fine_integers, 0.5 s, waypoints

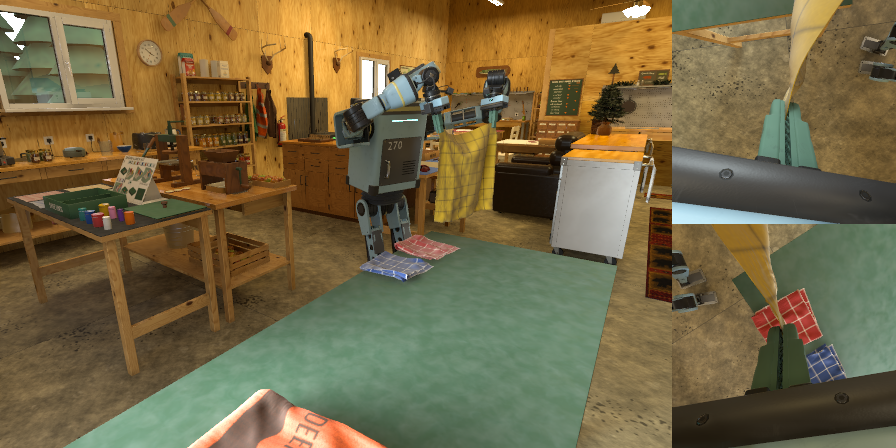R 470 -165 1269, 16 21 -96, 99 0 17, 2. L 471 175 1273, 17 -21 -96, -98 1 -17, 2. Base. Camera 1588 -1417 1374, -80 53 -29, 56 83 -2
46986,-16475,126924,-21583,-22038,-4155,166,47099,17486,127301,21546,-22160,4168,178,0,0,0

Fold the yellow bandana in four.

47068,-16458,126897,-21565,-22047,-4151,0,47188,17501,127271,21561,-22139,4157,21,-3073,-7915,727
